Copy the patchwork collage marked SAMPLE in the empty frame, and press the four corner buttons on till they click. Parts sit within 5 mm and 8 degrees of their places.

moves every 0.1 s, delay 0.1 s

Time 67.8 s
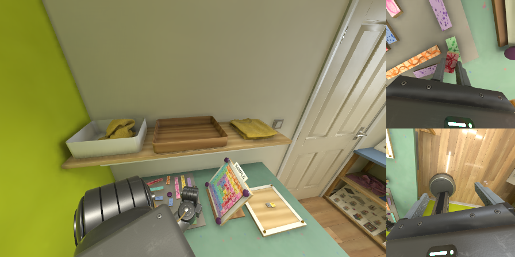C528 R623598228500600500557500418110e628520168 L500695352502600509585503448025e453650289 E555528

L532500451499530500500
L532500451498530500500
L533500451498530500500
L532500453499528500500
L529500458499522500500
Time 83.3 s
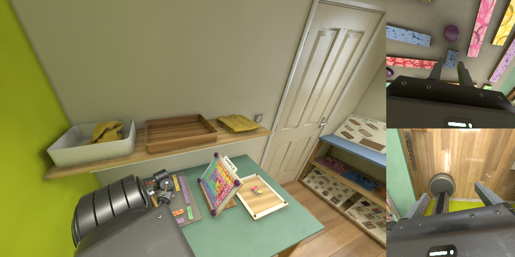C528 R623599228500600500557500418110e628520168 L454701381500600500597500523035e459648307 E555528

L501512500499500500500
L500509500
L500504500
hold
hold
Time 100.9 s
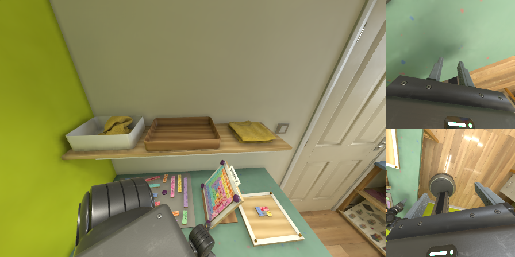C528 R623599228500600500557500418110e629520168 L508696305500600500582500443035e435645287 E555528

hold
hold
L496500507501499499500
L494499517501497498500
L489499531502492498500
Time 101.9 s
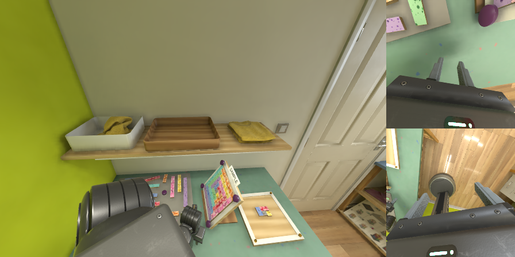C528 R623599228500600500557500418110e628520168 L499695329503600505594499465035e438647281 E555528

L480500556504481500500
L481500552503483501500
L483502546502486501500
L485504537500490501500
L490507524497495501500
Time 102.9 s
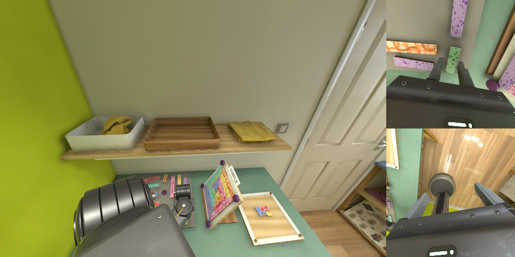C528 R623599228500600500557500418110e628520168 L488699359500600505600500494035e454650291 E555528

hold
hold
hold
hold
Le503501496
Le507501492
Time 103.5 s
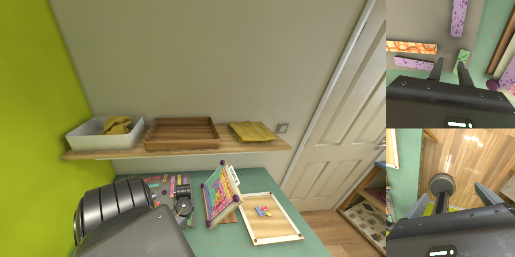C528 R623599228500600500557500418110e628520168 L488699359500600505600501494035e454650291 E555528

Le509502489
L501500499499500500500e510502491
L505501498497501500500e511502497
L511501497495502499500e512501502
L515503496496502499500e511500504
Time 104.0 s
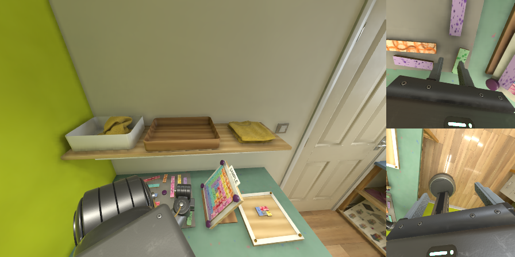C528 R623599228500600500557500418110e628520168 L489699358500600502600501494035e458651287 E555528

L516505496498503500500e507500502
L512510497
L507514498500502500500
L502514499
L500511499
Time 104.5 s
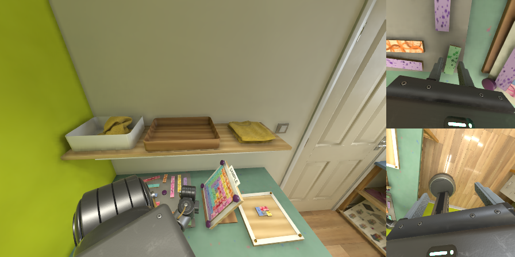C528 R623599228500600500557500418110e628520168 L495703357500600499599500490035e462651288 E555528

hold
hold
L500500501500500500486
hold
hold
hold
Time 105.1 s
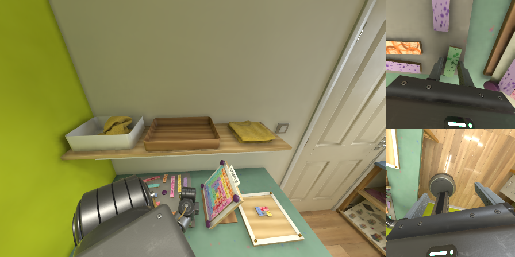C528 R623599228500600500557500418110e628520168 L495706357500600499599500490031e464651287 E555528

L500500500500500500493
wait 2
L500491499502500500500
L500482497504501499500
L499476489506507499500
L499476478505514499500
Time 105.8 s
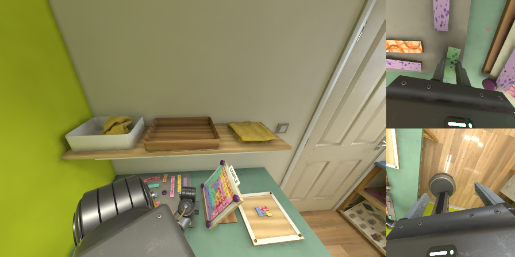C528 R623599228500600500557500418110e628520168 L495702356500600502599500489025e461651286 E555528

L501484464503522500500
L504493455500526500500
L510499449498529501500
L516500450497529501500
L519500450497530502500
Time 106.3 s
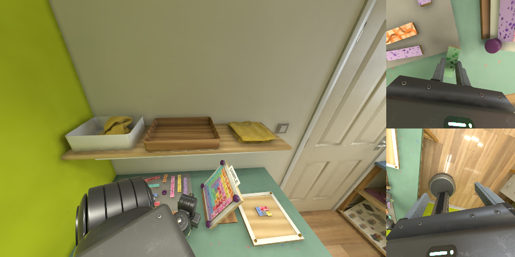C528 R623599228500600500557500418110e628520168 L496695339502600506589501455025e450649274 E555528

L518500452497529501500
L514500454498525501500
L512500458498520501500
L507500469498511501500
L505500480498504501500
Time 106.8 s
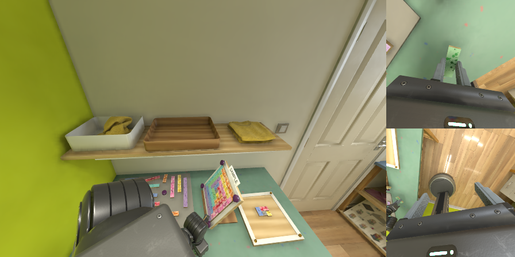C528 R623599228500600500557500418110e628520168 L504695315501600502560501420025e440647270 E555528

L502501489
hold
L500500500
hold
hold
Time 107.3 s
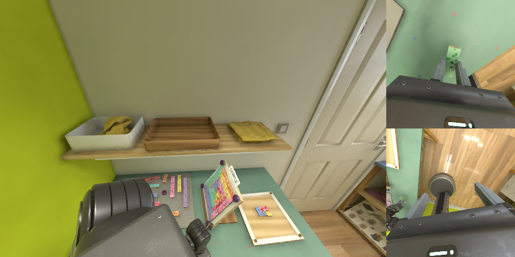C528 R623599228500600500557500418110e628520168 L505695310500600500558500418025e439646269 E555528

B499500504
B498500516
B496500532
R499499502 B494500548
L498501501 B492500560
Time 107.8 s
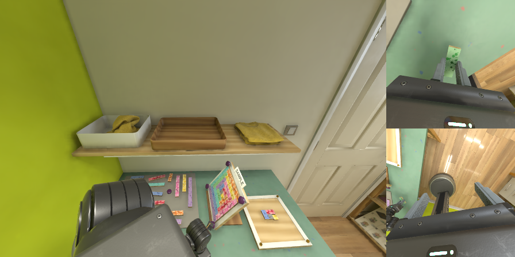C528 R623599228500600500557500418110e627520166 L505695310500600500558500418025e440646271 E555528

R498499502 B492500568
L498500500 B492499570
R500500500 B492499568
B493500561
B495500550
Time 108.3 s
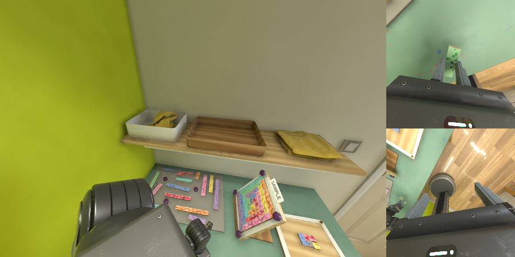C528 R623599228500600500557500418110e627520166 L505696310500600500558500418025e441646270 E555528

R500500499 B497500536
L501500500 B498500521
R501500498 B500500505
L502500499 B501500490
B501500478
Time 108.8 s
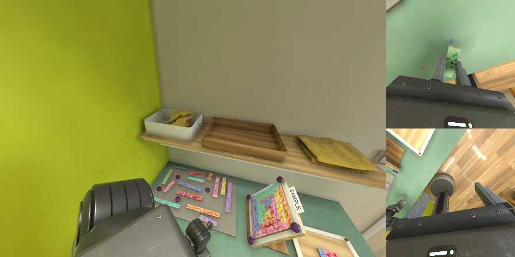C528 R623599228500600500557500418110e628520168 L505696310500600500558500418025e439646269 E555528

B500500468
R500500498 B500500457
R499500498 L500499500 B500500447
B500500439
L501499499500501500500 B500500432
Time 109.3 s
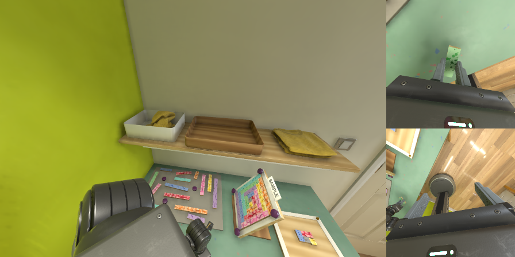C528 R623599228500600500557500418110e629520171 L505695310500600500558500418025e438646268 E555528

R500500499 B500500424
B499500420
L500500500 B499500417
B499500416
B500500413
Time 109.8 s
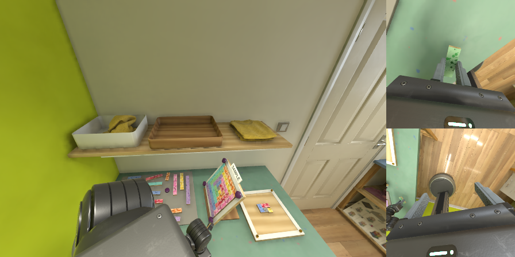C528 R623599228500600500557500418110e630520172 L505695310500600500557500418025e438646268 E555528

B499500416
R500500500 B499500419
B499499424
B500499428
B499499435
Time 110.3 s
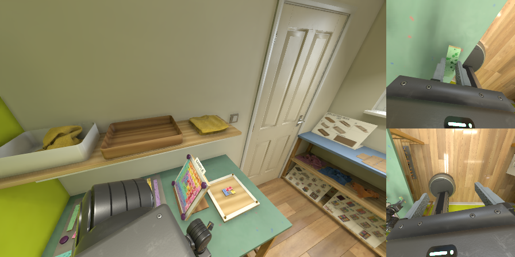C528 R623599227500600500557500418110e628520168 L505695310500600500557500418025e439646270 E555528

R500500501 B499499443
B499499452
L499500500 B500499461
B500499473
R500500502 B499499484
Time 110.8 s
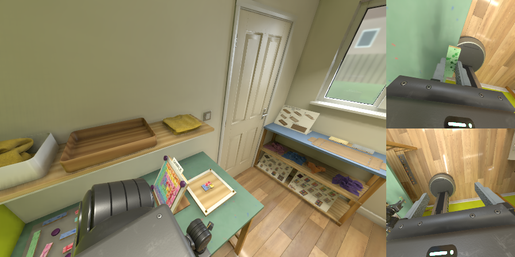C528 R623599228500600500557500418110e628520168 L505695310500600500557500418025e439646270 E555528

R500500503 L499500501
hold
hold
L500500500500499500500
hold
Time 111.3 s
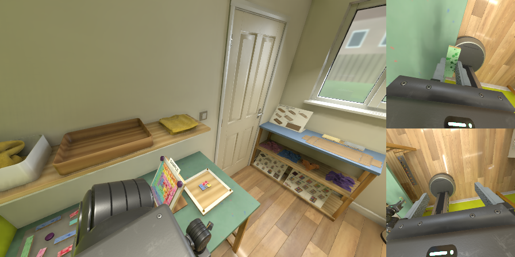C528 R623599228500600500557500418110e629520168 L505695310500600500557500418025e440646269 E555528

hold
hold
hold
L502500508501500499500 B500500500
L504500517502500498500
L509500532502500498500
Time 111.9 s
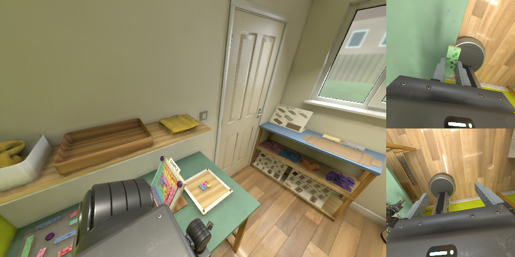C528 R623599228500600500557500418110e628520168 L505695311500600500557500418025e440646270 E555528

L512500545503500498500
L516500555503500498500
L517500559503500498500
L519500559503500499500
L520499558
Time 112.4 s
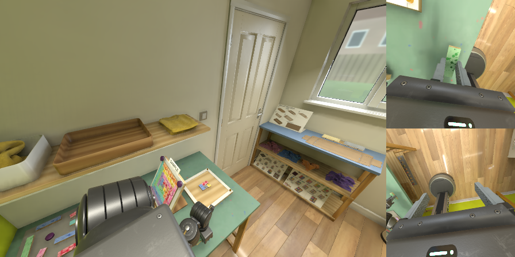C528 R623599228500600500557500418110e628520168 L512696333504600504557501418025e455650276 E555528

L521499558501500501500
L522499556499500501500
L521500556498500502500
L520499556497500502500
L516499557497500502500
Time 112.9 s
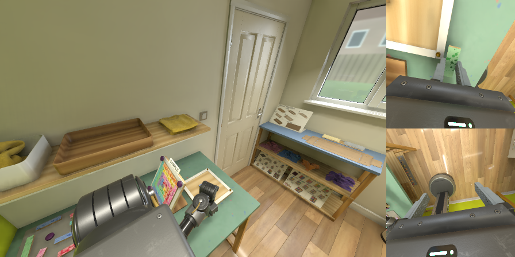C528 R623599228500600500557500418110e628520168 L522696361503600504557501418025e475650298 E555528

L513499558497500502500
L508499558
L505499557
L503501550
L502503540
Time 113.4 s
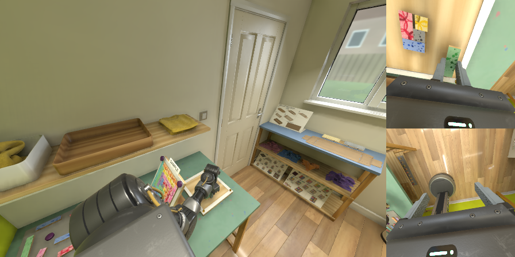C528 R623599228500600500557500418110e628520168 L528696390500600499557499418025e490639323 E555528

L501506527
L500507516
L500505506
L499501502
hold
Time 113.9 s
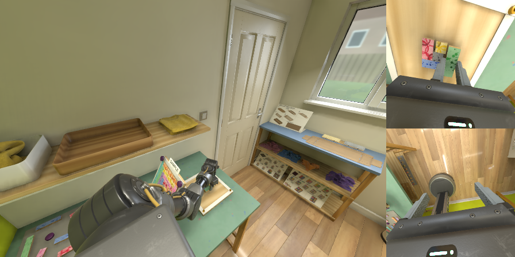C528 R623599228500600500557500418110e628520168 L529699402500600499557500418025e494632334 E555528

hold
hold
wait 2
L500502500
L500503500
L500506500
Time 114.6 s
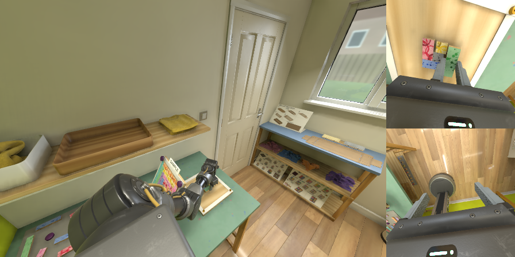C528 R623599228500600500557500418110e628520168 L529699403500600500557500418025e494632334 E555528

L500508500
L500508500
L499506501
L499503502
L498501502
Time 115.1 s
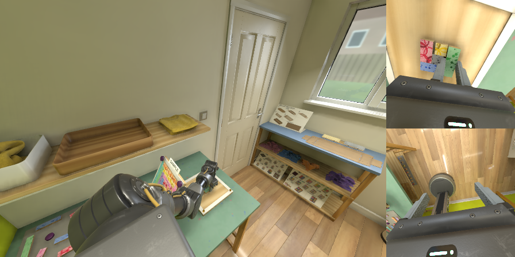C528 R623599228500600500557500418110e628520168 L529702403500600500557500418025e494631335 E555528

L498500502
L498501502
L499500502
L499500501
hold
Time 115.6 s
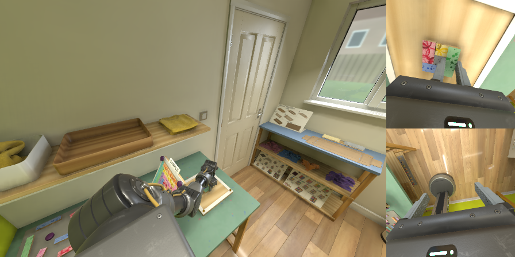C528 R623599228500600500557500418110e628520168 L528702404500600500557500418025e494630336 E555528

L499500500500500500510
L500500500500500500506
hold
hold
hold
hold
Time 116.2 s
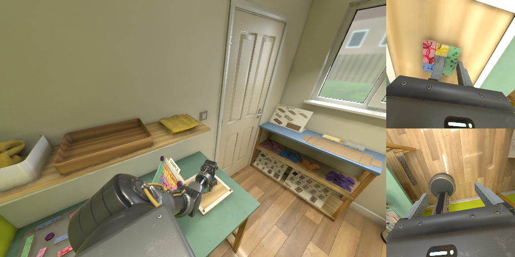C528 R623599228500600500557500418110e628520168 L528703404500600500557500418031e494630336 E555528

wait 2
L500493498
L500487494
L502483482
L505484468500501500504
L506489455500502500500
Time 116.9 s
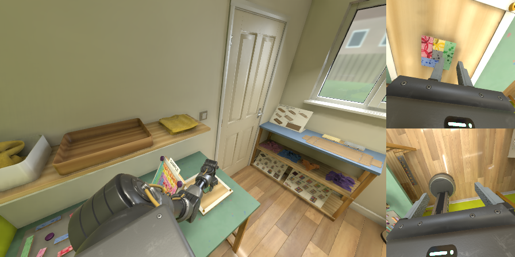C528 R623599228500600500557500418110e628520168 L528698399500600500557500418031e493633332 E555528

L506495446500503500500
L504500442500503500500
L501501442500503500500
L496501444501503499500
L492501444502503498500
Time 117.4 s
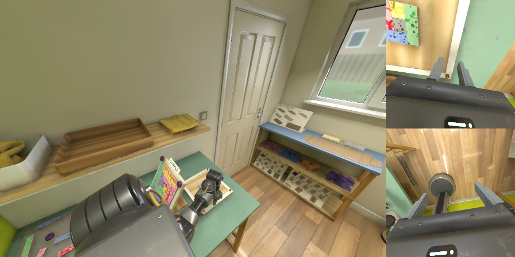C528 R623599228500600500557500418110e628520168 L530695374500600501553501415035e486645312 E555528

L489501443503503497500
L486500445503503498500
L482501446502504498500
L479501447501504499500
L475501448499504500500
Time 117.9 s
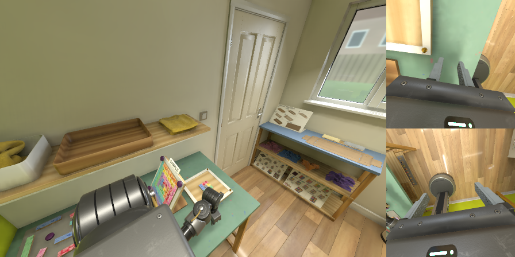C528 R623599228500600500557500418110e628520168 L523695347504600506548503412035e469651290 E555528

L471500451
L468501454498503501500
L468501458498503502500
L471501465497502502500
L476500472497501502500e476492482
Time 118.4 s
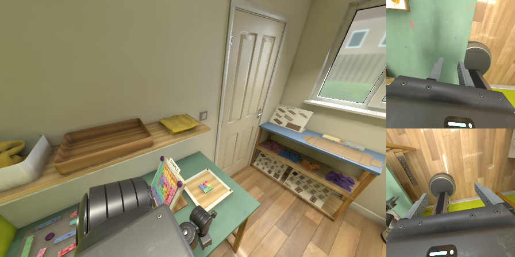C528 R623599228500600500557500418110e628520168 L508695323503600504544502410035e450649272 E555528

L483500480497501502500
L489500487498501502500
L495501493498500502500
hold
hold
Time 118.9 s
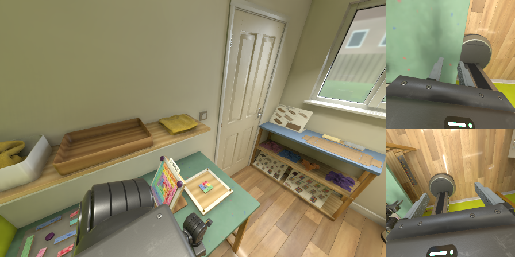C528 R623599228500600500557500418110e628520168 L502695316500600500543500410035e442646267 E555528

hold
B500500503
B500500512
B500500526
L499500501 B500500540
R499500503 B500500552
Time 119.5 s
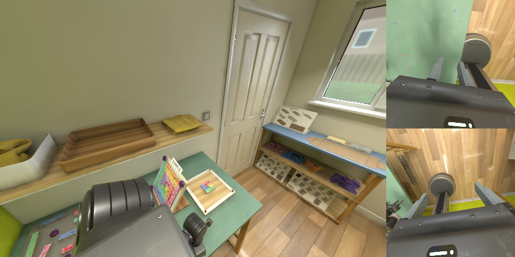C528 R623599228500600500557500418110e628520169 L502696316500600500543500410035e442647267 E555528

L498500501 B500500561
B500500570
B500500577
B500500580
R500499501 B500500580
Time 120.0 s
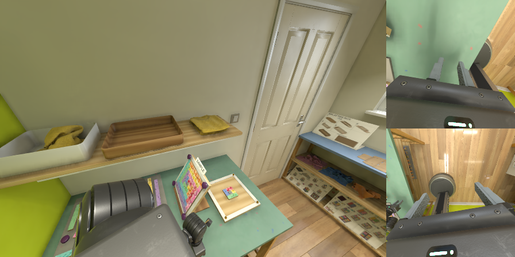C528 R623599228500600500557500418110e628520169 L501695316500600500543500410035e442646267 E555528

B500500577
B500500573
B500500567
B501500558
B501500546
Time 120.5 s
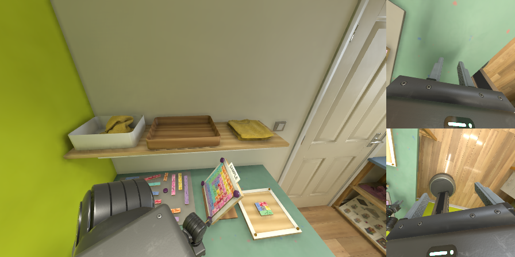C528 R623599229500600500557500418110e628520169 L501696316500600500543500410035e442646266 E555528

R500501498 B500500534
L501500500 B500500521
B502500510
R500499498 L501499499 B508500512
B517500524
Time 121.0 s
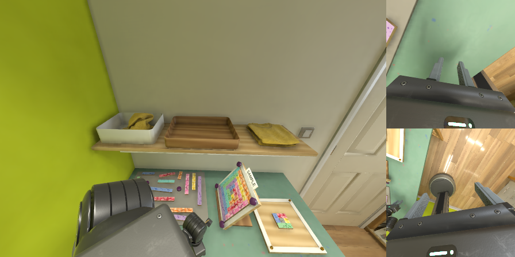C528 R623599228500600500557500418110e629520169 L502696316500600500543500410035e443647267 E555528

L501501501500500500500 B529501542
R504502506 B538502556
B546503568
R502501506 L501501503 B550503572
B552504576
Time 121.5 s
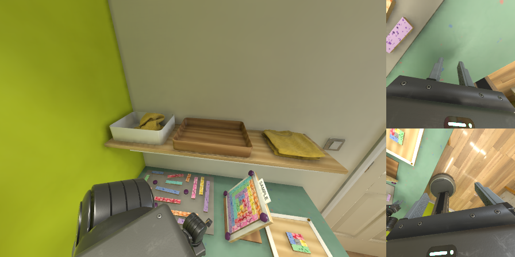C528 R623599229500600500557500418110e628520169 L502696316500600500543500410035e442646267 E555528

B552504576
L498500500 B549503571
B544503563
B537502555
L499500499 B528502541
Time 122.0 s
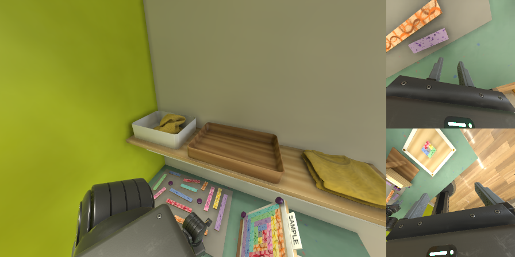C528 R623599229500600500557500418110e631520173 L501695316500600500543500410035e442646266 E555528

R497499497 B518501523
hold
R497498494 L499498497
hold
R499499498
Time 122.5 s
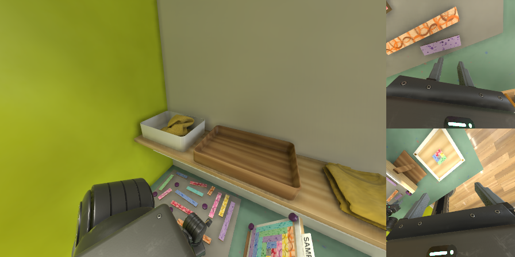C528 R623599228500600500557500418110e628520168 L502696315500600500543500410035e442646266 E555528

hold
hold
hold
hold
hold
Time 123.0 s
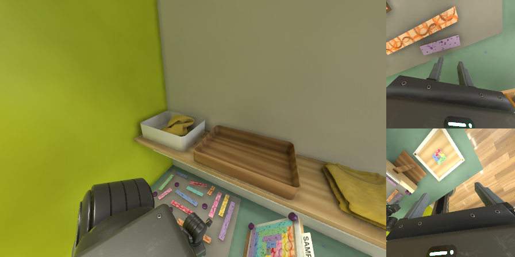C528 R623599228500600500557500418110e628520168 L502696315500600500543500410035e442646266 E555528

hold
hold
E488507
E461520
E428537
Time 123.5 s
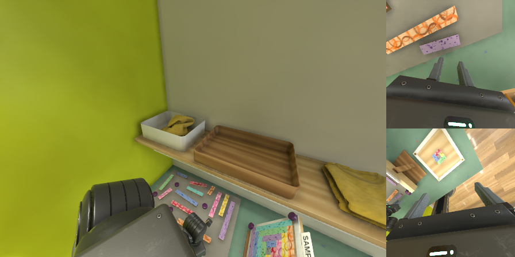C528 R623599229500600500558500418110e629520169 L501695316500600500544500410035e442646266 E555528

E402550
E395554
E410547
E442530
hold
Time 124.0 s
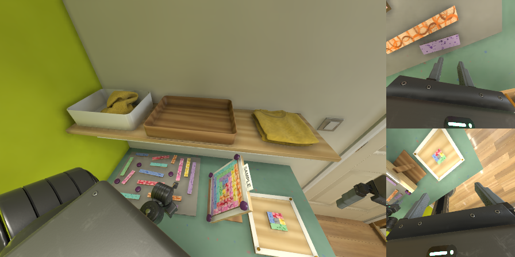C541 R611594283500600500587500450110e641515231 L464691311500600500577500437035e431642241 E530541

hold
hold
hold
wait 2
L499500507501500500500
L497500516503499499500
